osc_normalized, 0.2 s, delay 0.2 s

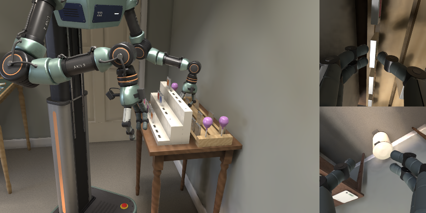R 411 -338 265, 21 0 -98, 0 100 0, 56, tips 0 -37 145, 12 36 146, -12 36 146. L 411 363 93, -12 -7 -99, 84 52 -14, 14, tips 0 16 146, 12 -15 147, -12 -15 147. Base. Camera 692 -994 630, -28 89 -37, 94 33 6

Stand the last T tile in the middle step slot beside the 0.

[0.000, 0.000, 0.000, 0.000, 0.000, 0.000, 0.10, 0.000, 0.000, 0.000, 0.000, 0.000, 0.000, 0.000, 0.000, 0.000, 0.000, 0.000, 0.000, 0.000, 0.000, 0.000, 1.00, 0.000, 0.009, 0.000, 0.000, -0.001, 0.001, 0.000, 0.016, 0.000, 0.000, 0.000, 0.000]
